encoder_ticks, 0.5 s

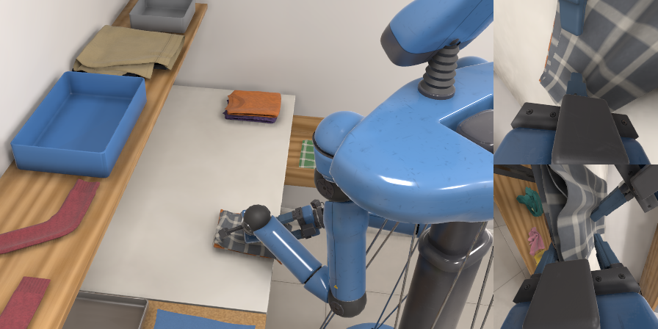R joints -37 -17 106 39 -28 -133, 395 105 761, 52 77 -37, 21 31 93, 68. L joints 11 -17 128 21 -81 -125, 430 201 782, 53 -26 -81, -72 36 -59, 0. Torso joints 578. Base. Camera -619 1016 2083, 63 -48 -62, -60 -80 2
1627,1857,3257,2494,1730,537,68,2171,1849,3506,2290,1123,625,0,578,0,0,2048

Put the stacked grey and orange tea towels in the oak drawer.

1634,1840,3296,2480,1707,553,36,2170,1849,3505,2290,1123,626,0,578,0,0,2048
